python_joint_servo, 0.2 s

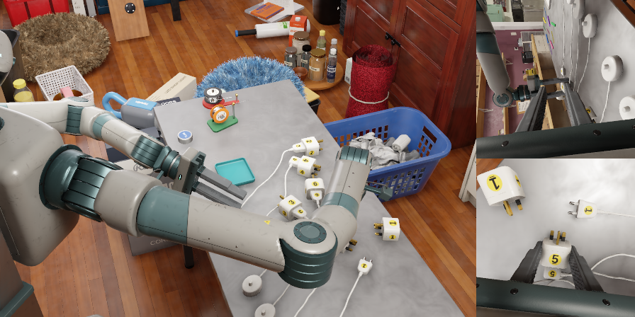R joints 33 88 -42 97 88 -81 -77, 446 -650 24, 0 1 -100, -100 8 0, 49. L joints 63 -6 -90 109 24 -37 136, 356 -407 141, 3 -96 -28, -9 28 -96, 35. Torso joints 641. Camera -546 -887 1151, 67 35 -65, 45 -89 -2
right.servo_j([0.577, 1.536, -0.735, 1.690, 1.535, -1.417, -1.344])
right.gripper.move(0.049)
left.servo_j([1.093, -0.105, -1.562, 1.903, 0.418, -0.638, 2.379])
left.gripper.move(0.035)
torso.move(0.641)

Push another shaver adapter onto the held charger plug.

right.servo_j([0.578, 1.534, -0.734, 1.689, 1.534, -1.419, -1.344])
right.gripper.move(0.065)
left.servo_j([1.091, -0.106, -1.563, 1.902, 0.412, -0.638, 2.376])
left.gripper.move(0.065)
